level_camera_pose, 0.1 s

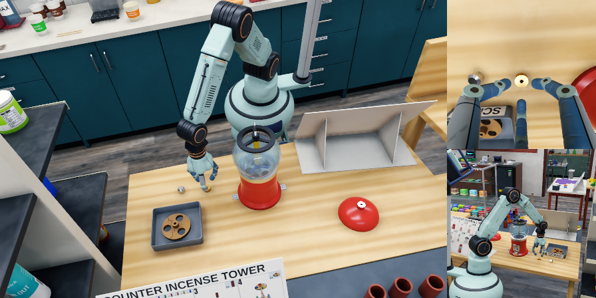R -176 886 730, 0 100 1, 89 0 -45, 40, tips 0 -29 146, 24 14 147, -24 14 147. Base. Camera 939, -8 70 71, 99 12 0
R456722432500600501589500455040t500500500i500500500m500500500 B500500500

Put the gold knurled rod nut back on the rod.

R456727433500600501592500461041t500499500i501500500
